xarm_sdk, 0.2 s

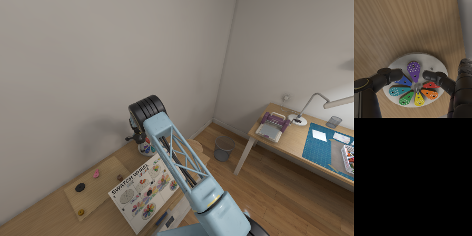R 822 326 851, 9 2 -100, 98 15 9, 41, tips 0 -33 158, 30 112 168, 0 31 160, -30 113 166. Base. Camera 25 188 1757, 77 -15 -63, -19 -98 0
arm.set_servo_cartesian([821.7, 326.1, 850.5, 174.8, -0.2, 99.0])
arm.set_gripper_position(227)
arm.move_thumb(0.0, -33.2, 157.8)
arm.move_index(30.3, 111.9, 167.6)
arm.move_middle(0.0, 30.7, 160.2)
arm.move_ring(-30.3, 113.1, 166.2)
base.move(0.0, 0.0, 0.0)

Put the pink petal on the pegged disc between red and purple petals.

arm.set_servo_cartesian([802.1, 350.4, 865.4, 174.9, -0.2, 113.6])
arm.set_gripper_position(238)
arm.move_thumb(0.0, -34.5, 157.9)
arm.move_index(30.3, 117.9, 163.1)
arm.move_middle(0.0, 31.8, 160.2)
arm.move_ring(-30.3, 123.2, 157.9)
